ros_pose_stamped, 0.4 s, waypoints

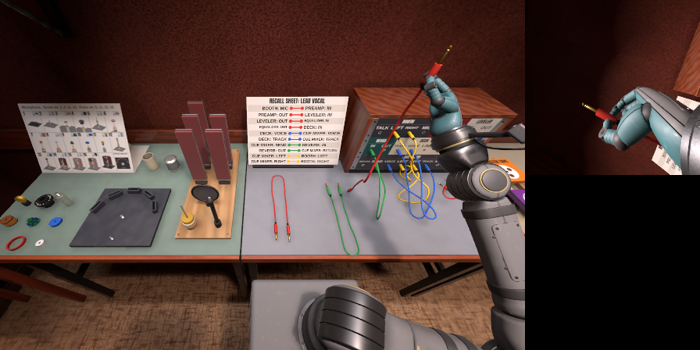R 408 -142 544, 36 72 59, 90 -44 0, 2, tips 17 28 90, 16 47 91, 6 38 53. Base. Head 0 49. Camera 17 158 709, 66 0 -75, 0 -100 0
pose: {position: {x: 0.4079, y: -0.1425, z: 0.5436}, orientation: {x: -0.383, y: -0.237, z: -0.757, w: 0.474}}
gripper: {position: 0.0018}
thumb: {thumb_x: 0.0168, thumb_y: 0.0281, thumb_z: 0.0904}
index: {index_x: 0.0155, index_y: 0.0470, index_z: 0.0911}
middle: {middle_x: 0.0055, middle_y: 0.0381, middle_z: 0.0527}
base: {forward: 0.0000, left: 0.0000, turn_left: 0.000}
head: {pan: -0.001, tilt: 0.851}

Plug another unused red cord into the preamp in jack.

pose: {position: {x: 0.3977, y: -0.1495, z: 0.6161}, orientation: {x: -0.380, y: -0.236, z: -0.758, w: 0.474}}
gripper: {position: 0.0000}
thumb: {thumb_x: 0.0175, thumb_y: 0.0392, thumb_z: 0.0852}
index: {index_x: 0.0173, index_y: 0.0377, index_z: 0.0859}
middle: {middle_x: 0.0055, middle_y: 0.0382, middle_z: 0.0527}
